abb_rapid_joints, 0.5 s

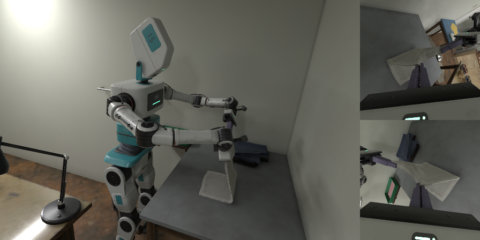R joints 83 37 -83 64 -52 74 3, 570 -108 244, -6 73 -69, 27 -65 -71, 3. L joints 68 40 -59 79 -73 71 16, 570 99 253, 11 -74 -67, -28 -67 69, 3. Torso joints 404. Base. Camera 664 -1104 751, -30 90 -32, 94 33 6
T_ROB_R: MoveAbsJ [83.3,37.1,-82.6,64.2,-51.9,74.4,3.3], vmax, fine, tool0;
T_ROB_R: g_MoveTo 3.1;
T_ROB_L: MoveAbsJ [68.3,40.5,-58.8,79.2,-72.7,71.2,16.5], vmax, fine, tool0;
T_ROB_L: g_MoveTo 3.2;
Set_torso [403.9];
Set_base [0.0,0.0,0.0];

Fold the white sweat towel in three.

T_ROB_R: MoveAbsJ [79.6,41.4,-83.4,72.2,-51.9,71.3,5.7], vmax, fine, tool0;
T_ROB_R: g_MoveTo 0.0;
T_ROB_L: MoveAbsJ [63.3,44.4,-59.5,86.5,-72.5,68.4,18.9], vmax, fine, tool0;
T_ROB_L: g_MoveTo 3.5;
Set_base [-0.2,0.0,0.0];
